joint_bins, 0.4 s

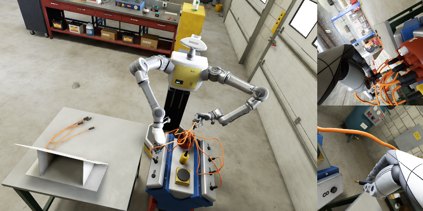R joints 106 45 -121 86 57 -28 64, 836 -145 242, 23 -16 -96, 89 44 14, 0, tips 17 39 133, 18 59 135, 7 49 68, -12 47 60. L joints 78 74 -118 122 -97 -38 86, 506 122 183, 90 -41 -16, 41 91 -3, 0, tips 17 -41 133, 18 -61 134, 7 -48 68, -11 -46 61. Torso joints 769. Base. Camera 1501 -185 1200, -75 0 -66, -12 98 14

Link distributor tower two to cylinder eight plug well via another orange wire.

82 121 153 104 48 128 168 0 128 128 128 128 128 128 128 128 128 128 128 128 121 122 128 121 120 122 130 0 128 128 128 128 128 128 128 128 128 128 128 128 129 128 128 128
